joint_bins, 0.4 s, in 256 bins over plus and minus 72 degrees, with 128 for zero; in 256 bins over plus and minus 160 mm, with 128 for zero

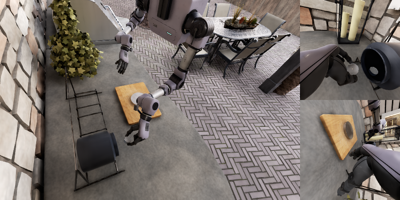R joints -43 42 132 -139 35 111, 264 -210 1050, 57 -20 -80, 25 97 -6, 96, tips 15 -13 123, 26 106 124, 5 106 125, -16 106 122, -40 102 103. L joints 5 0 91 -27 -49 96, 580 318 1046, 65 -28 -71, -35 -94 6, 21, tips 15 -19 125, 22 -66 126, 5 -44 63, -12 -42 56, -28 -39 51. Torso joints 667. Base. Camera 806 562 1766, -53 -40 -75, -71 68 15

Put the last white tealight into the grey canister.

128 128 128 128 128 128 255 128 128 128 128 128 128 128 128 128 128 128 128 128 128 128 135 126 119 125 130 129 16 128 128 128 128 128 128 128 128 128 128 128 128 128 128 128 128 128 128 128
